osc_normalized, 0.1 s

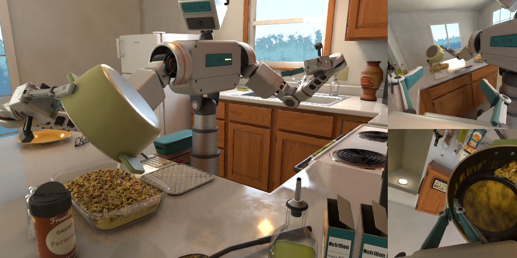R 370 -889 316, 94 19 27, 2 78 -63, 6. L 467 67 315, -39 -92 -7, -85 38 -36, 144. Camera 1047 -1229 412, -64 72 -26, 75 66 -1

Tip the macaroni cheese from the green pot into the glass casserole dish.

[-0.042, -0.052, -0.052, 0.085, -0.065, -0.004, 1.00, 0.000, 0.000, 0.000, 0.000, 0.000, 0.000, -1.00]
